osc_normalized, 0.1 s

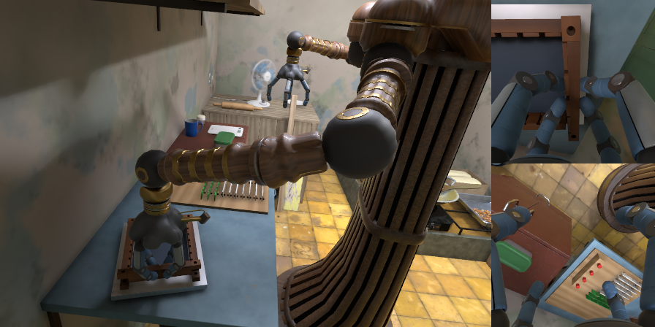R 372 -411 298, 0 0 -100, 0 100 0, 157, tips 0 -89 179, 89 0 179, 0 88 179, -88 0 179. L 558 604 70, -1 0 -100, -95 32 1, 28, tips 0 24 178, 25 -1 178, 1 -24 178, -24 1 178. Base. Camera 262 1150 665, 17 -89 -43, -97 -22 8

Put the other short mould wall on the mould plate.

[0.000, 0.000, 0.000, 0.000, 0.000, 0.000, -0.61, 0.000, 0.000, 0.000, 0.000, 0.000, 0.000, 0.000, 0.000, 0.000, 0.000, 0.000, 0.000, -0.008, 0.001, -0.010, 0.000, 0.001, -0.011, 0.87, 0.000, 0.000, 0.000, 0.000, 0.000, 0.000, 0.000, 0.000, 0.000, 0.000, 0.000, 0.000, 0.000, 0.000, 0.000]
